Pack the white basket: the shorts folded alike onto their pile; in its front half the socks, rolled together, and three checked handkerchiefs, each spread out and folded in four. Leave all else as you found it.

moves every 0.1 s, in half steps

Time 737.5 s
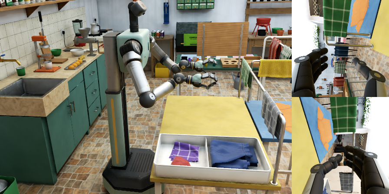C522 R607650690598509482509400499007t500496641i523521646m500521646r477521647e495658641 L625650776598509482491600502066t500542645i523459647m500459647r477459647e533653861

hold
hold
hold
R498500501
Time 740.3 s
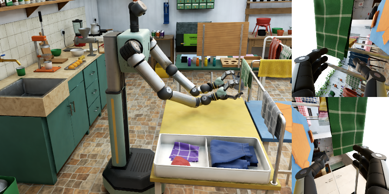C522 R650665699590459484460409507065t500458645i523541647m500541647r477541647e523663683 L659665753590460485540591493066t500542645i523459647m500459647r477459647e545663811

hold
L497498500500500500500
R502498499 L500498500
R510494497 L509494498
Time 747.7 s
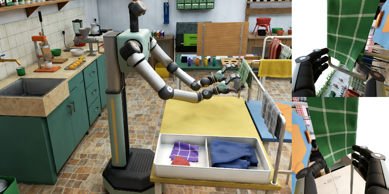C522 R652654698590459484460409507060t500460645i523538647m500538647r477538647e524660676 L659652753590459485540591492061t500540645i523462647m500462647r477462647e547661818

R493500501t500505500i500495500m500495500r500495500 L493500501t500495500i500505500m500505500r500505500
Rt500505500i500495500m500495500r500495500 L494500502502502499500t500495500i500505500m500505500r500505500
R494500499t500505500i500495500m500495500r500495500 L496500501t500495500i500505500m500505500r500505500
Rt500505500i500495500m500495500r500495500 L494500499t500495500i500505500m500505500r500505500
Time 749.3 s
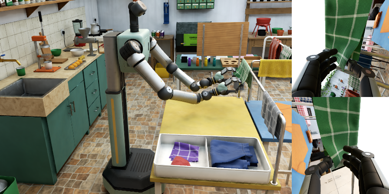C522 R651656698590460484461408507014t500481645i523516647m500513647r477513647e524661677 L658654753590460484540592493016t500517645i523485647m500484647r477484647e546662819

R500502500t500505500i500494500m500494500r500494500 L500500500501500502500t500494500i500505500m500505500r500505500
R500502500500500503500t500505500i500494500m500494500r500494500 L500502500t500494500i500505500m500505500r500506500
Rt500505500i500494500m500494500r500494500 L500502500t500494500i500505500m500505500r500506500
R499502498t500505500i500494500m500494500r500494500 L500502500t500494500i500505500m500505500r500506500
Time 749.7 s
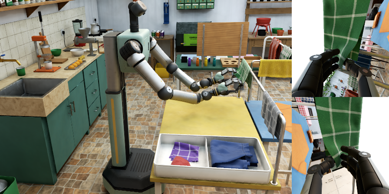C522 R651657698591461484462408507002t500486645i523509647m500506647r477507647e524661677 L659655753590461483539592493004t500511645i523490647m500490647r477490647e547662819

Rt500505500i500494500m500494500r500494500 L500502500500500503500t500494500i500505500m500505500r500506500
R500502500501500502500t500505500i500494500r500494500 L500502500t500494500i500506500m500506500r500506500
Rt500506500i500494500m500495499 Lt500494500i500506500m500506500r500506500
Rt500507499 L498500501t500493499i500506500m500507499r500506500
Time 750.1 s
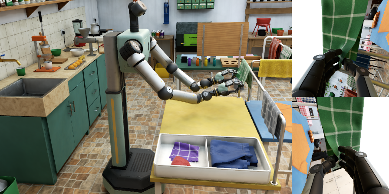C522 R652658698591462484463407506000t500488646i523502647m500505649r477501647e524661677 L659656753591462483538592493000t500508647i523496647m500491649r477497647e546662818

R497498500t500505498i500498499r500498499 L498498501501500502500t500495498i500502499m500505498r500502499e507496497
Rt500508496i500497498m500492496r500497498 Lt500490495i500503498m500508496r500504498e509494498
Rt500511495i500496498m500490496r500496498 Lt500487494i500504498m500511496r500505498
Rt500512494i500496498m500490495r500496498 Lt500487494
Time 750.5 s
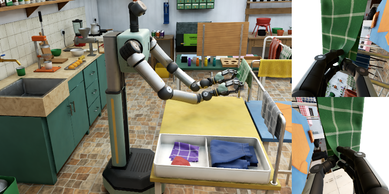C522 R652658698591462484463407506000t500489646i523499646m500506649r477498646e524661677 L659656753591462483537593494000t500507646i523500646m500491648r477501646e547661819

L497498500i500503499r500503499
hold
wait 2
R483482501501500507500 L485486504501498504500
R467466503502500512500e483496444 L472474507500498510500
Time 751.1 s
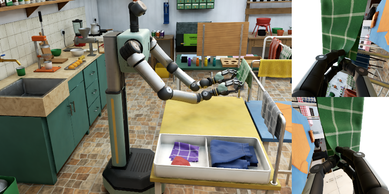C522 R651657698592464484465407506000t500491645i523497644m500507649r477496645e522661674 L658655753592464484536593494000t500505646i523502645m500489649r477503645e547661821

R460460504502500509500e485492446 L467466506500500510500
R463460504502500509500e485494456 L469464507502500509500
R467458503502500512500 L475464507502500509500
R473458504502500512500 L478464505500500510500
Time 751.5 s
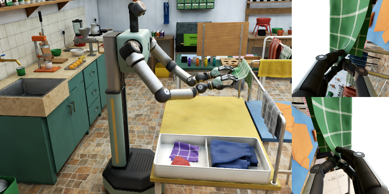C522 R643648699595472483473404505000t500491645i523497644m500507649r477496645e518659663 L652648755594471484528596495000t500505646i523502645m500489649r477503645e546660830

R475456504502500509500 L480462503500500510500
R478454505501500507500 L480458503502500509500
R481452502501500507500 L480454503502500506500
R483450504502500506500 L481452502502500506500e511484514
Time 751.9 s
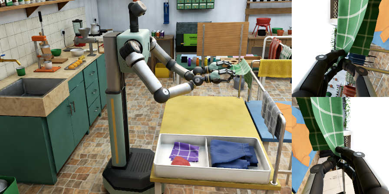C522 R639640700596478483479402504000t500491645i523497644m500507649r477496645e517658658 L649641755596477483522597496000t500505646i523502645m500489649r477503645e546658835

R484450503502500506500t500510496 L484450503501500507500e513482513
R484450503501500507500 L484448503501500507500e512484508
R484448503501500507500 L484448503502500509500
R485450504501500507500e512482490 L484448503502500509500
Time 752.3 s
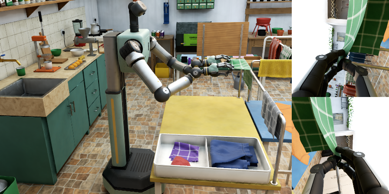C522 R635628700597485483485401503000t500491645i523497644m500507649r477496645e518655656 L645629756597484483516599497000t500505646i523502645m500489649r477503645e549655838

R487448503501500507500e517480492 L487444503501500507500
R488448502502500509500e516482495 L488446502501500507500
R488448502502500509500e517484499 L488448502501500507500
R488448502502500509500e518484501 L488448502501500507500
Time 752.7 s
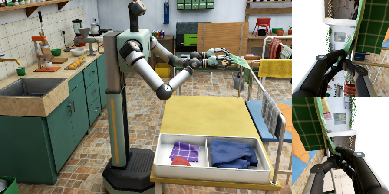C522 R633617701598491483491400502000t500491645i523497644m500507649r477496645e522651654 L643617757598490483510600498000t500505646i523502645m500489649r477503645e552651838

R488448502503500507500e521480501 L488450502502500509500
R490448503502500509500 L488448502502500509500
R490448503502500509500 L488448502502500509500
R488448502502500509500 L488448502502500509500
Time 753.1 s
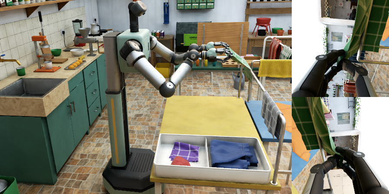C522 R632608701599497483497400501000t500491645i523497644m500507649r477496645e526646655 L641608757598496483504600499000t500505646i523502645m500489649r477503645e556647836

R490450503502500509500 L490450500502500509500
R491448502502500509500 L490448500502500509500
R490448503502500509500 L490446500502498509500
R490448503502500509500 L490448500502498509500
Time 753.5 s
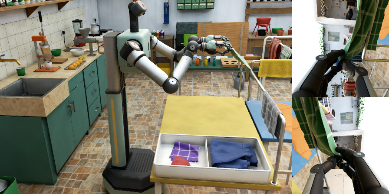C522 R630596701598505483505400499000t500491645i523497644m500507649r477496645e532640656 L639596757598504483496600501000t500505646i523502645m500489649r477503645e562641833

R491448502502500509500 L490448500500500510500
R491446502502502509500 L490448500500500510500
R491446502502502509500 L490448500502500509500
R491446502502500509500 L493446501502500509500
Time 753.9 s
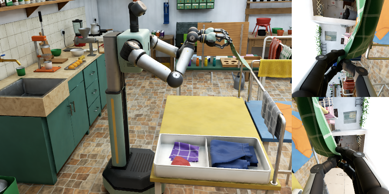C522 R629586702598511483511401498000t500491645i523497644m500507649r477496645e538631657 L638586757598511483489599501000t500504646i523502645m500489650r477503645e566635828

R493450503502498509500 L493448501502500509500
R494450502501500507500 L493450501501500507500
R496468501499500506500 L494468499501500504500
hold
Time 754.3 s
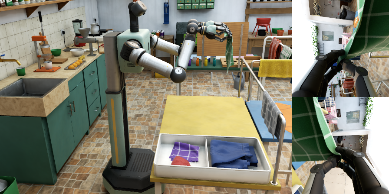C522 R628575702597518483518402497000t500491645i523497644m500507649r477496645e543626661 L637575758597517483483599503000t500504646i523502645m500489650r477503645e570630823

hold
hold
hold
hold
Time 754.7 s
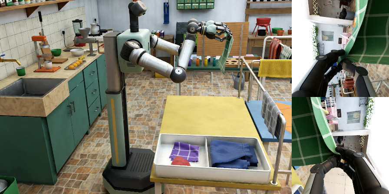C522 R628575702597518483518402497000t500491645i523497644m500507649r477496645e543626662 L637575758597517484483599503000t500504646i523502645m500489650r477503645e570630823

hold
hold
hold
hold
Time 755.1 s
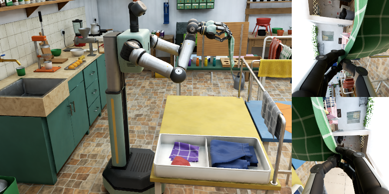C522 R628575702597518483518402497000t500491645i523497644m500507649r477496645e543627662 L637575758597517484483599503000t500504646i523502645m500489650r477503645e570630823

B500496500
B500486500
B500474500
B499464500
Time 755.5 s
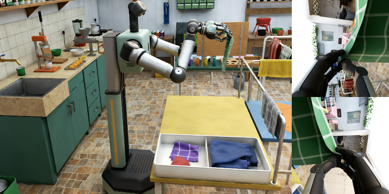C522 R628575698597518483518402498000t500491645i523497644m500507649r477496645e542627656 L637576754597517483483599502000t500504646i523502645m500489650r477503645e569630817

B499455500
L494496492500500500500 B499446500
B500440500
B499438500
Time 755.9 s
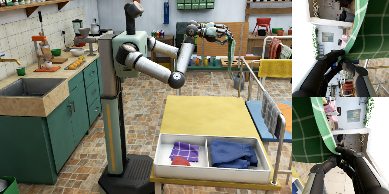C522 R623575674597518483518402497000t500491645i523497644m500507649r477496645e537627633 L632575729597517483483598503000t500504646i523502645m500489650r477503645e564630794

B499436500
L496498501 B499437500
B500438500
B499442500
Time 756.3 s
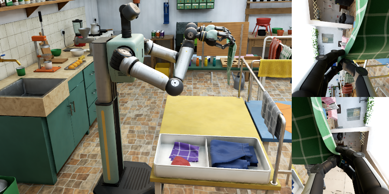C522 R618575649597518483518402497000t500491645i523497644m500507649r477496645e532626606 L627575705597517483483598503000t500504646i523502645m500489650r477503645e559630767

B499449500
B499457500
B500467500
B500478500
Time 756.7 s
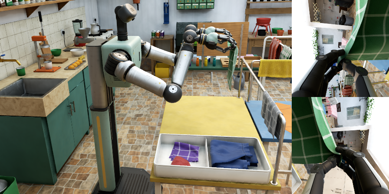C522 R613575626597518483518402497000t500491645i523497644m500507649r477496645e528626587 L622575682597517484483599503000t500504646i523502645m500489650r477503645e555630748

B500489500
hold
hold
hold
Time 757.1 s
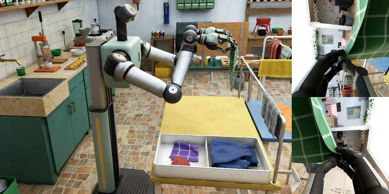C522 R613575624597518483518402497000t500491645i523497644m500507649r477496645e528626584 L622575680597517483483598503000t500504646i523502645m500489650r477503645e555630745

hold
hold
R496498498
hold
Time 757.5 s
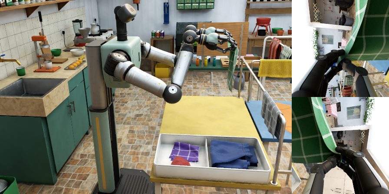C522 R613575624597518483518402497000t500491645i523497644m500507649r477496645e528626584 L622575680597517483483598503000t500504646i523502645m500489650r477503645e555630745

hold
hold
R502528499500500503500 L501528502500500503500
R505556496502500506500 L507556499501500507500
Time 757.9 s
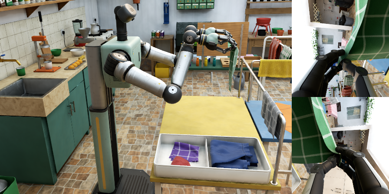C522 R613578624597519483519402497000t500491645i523497644m500507649r477496645e527628584 L622578680597518483482598503000t500504646i523502645m500489650r477503645e554631745

R506568495501500507500 L510568500502500509500
R505564496501500507500 L507562499502500506500
R503564497501500507500 L506564501502500506500
R502560499502500506500 L504560502502500509500
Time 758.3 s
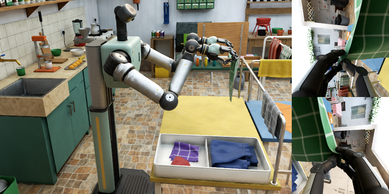C522 R615593623596525484524403496000t500491645i523497644m500507649r477496645e523638585 L625593680596524484476597504000t500504645i523502645m500489650r477503645e549641745

R502560499503500507500 L503560500502500509500
R502562499502500509500 L502562499502500509500
R500558500501502507500 L500558500501500507500
R497558500501502507500 L497558500501500507500
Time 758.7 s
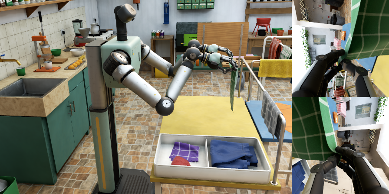C522 R616607623594530484530405495000t500492645i523497644m500507649r477496645e518646587 L626607680594530484470595505000t500504645i523502645m500489650r477503645e543649744

R497558500501500507500 L497558500501500507500
R496558501501500507500 L497556500502500506500
R496556501501500507500 L496556501502500506500
R498554501501500507500 L497556500501500507500
